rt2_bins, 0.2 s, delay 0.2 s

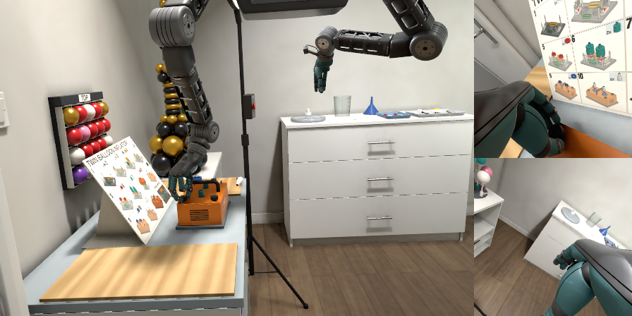R 370 -140 394, 0 0 -100, 100 -1 0, 96, tips 15 -12 123, 21 106 124, 4 106 125, -13 107 122. L -115 366 107, -1 0 -100, 80 -60 -1, 22, tips 14 -27 125, 24 -65 125, 7 -63 125, -10 -40 66. Base. Camera -1239 100 476, 97 7 -22, 6 -100 -6

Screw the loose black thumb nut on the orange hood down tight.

0 128 128 128 128 128 128 0 128 128 128 128 128 128 128 128 128 128 128 128 128 128 128 128 128 44 204 128 128 128 128 130 128 127 125 128 128 128 128 128 128 128
